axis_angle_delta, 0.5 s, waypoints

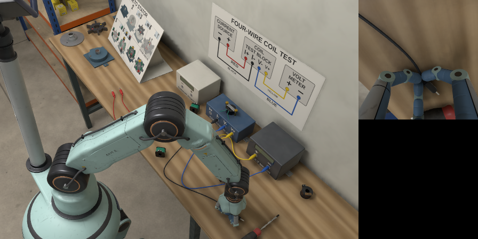R 368 -327 -1, 1 -1 -100, 59 -81 1, 5, tips 0 -2 132, 12 9 132, -12 7 132. Base. Camera -86 -629 1173, 38 51 -77, 80 -60 0

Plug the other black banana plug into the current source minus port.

position: 0.0 -0.1 0.2; rotation: 0.49 0.81 -0.32 0.1; gripper: 2.0; thumb: 0.0 1.9 -1.7; index: -2.7 -1.7 -2.5; middle: 2.7 -1.6 -2.5
base: 0.0 0.0 0.0
